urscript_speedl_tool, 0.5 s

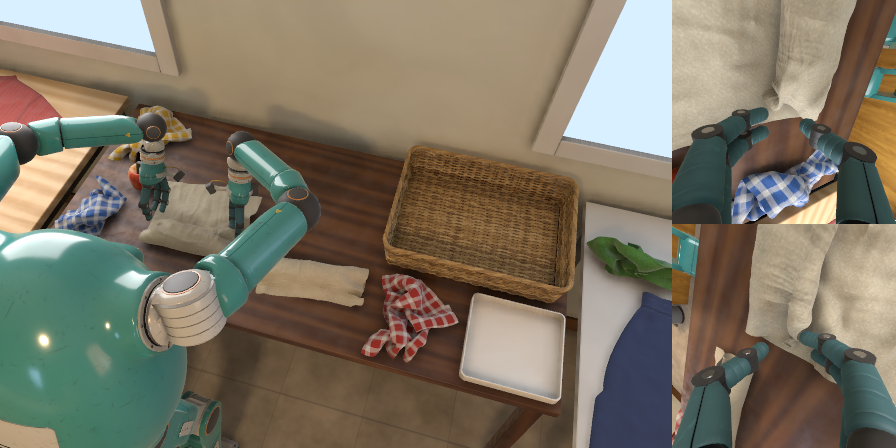R -239 1242 870, -12 90 -41, -21 38 90, 41, tips 0 -26 146, 12 25 147, -12 38 148. L -465 1237 924, -12 90 -41, -22 -43 -88, 34, tips 0 26 146, 12 -25 146, -12 -25 147. Base. Camera 2050, 1 81 58, 100 -2 0

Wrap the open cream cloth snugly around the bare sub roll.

speedl(in_tool([-0.017, 0.027, -0.068, -0.44, -0.18, 0.33]), a=5) # right
rq_move(185) # right
set_thumb([0.000, 0.000, 0.000]) # right
set_index([0.000, 0.000, 0.000]) # right
set_middle([0.000, -0.014, -0.001]) # right
speedl(in_tool([0.005, -0.028, -0.067, 0.51, 0.01, 0.00]), a=5) # left
rq_move(186) # left
set_thumb([0.000, 0.000, 0.000]) # left
set_index([0.000, 0.000, 0.000]) # left
set_middle([0.000, 0.000, 0.000]) # left
set_base([0.000, 0.000, 0.000])
